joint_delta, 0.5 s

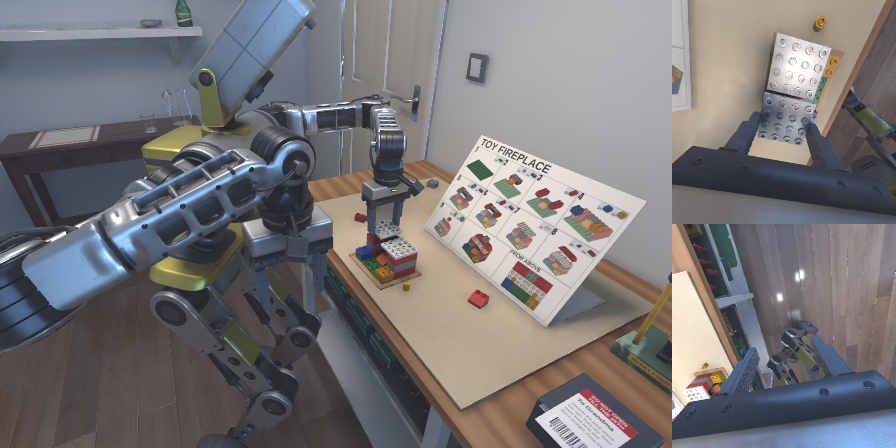R joints 149 81 -122 128 114 -105 98, 290 -320 223, 0 0 -100, -77 -64 0, 73. L joints 93 32 -89 111 -87 91 30, 385 85 107, 0 1 -100, -76 -65 -1, 63. Torso joints 343. Base. Camera 442 -704 588, -19 83 -52, 97 23 1

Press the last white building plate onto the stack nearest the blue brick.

R499501499501498501500500 L490503499501492494495487 T501 B500500500
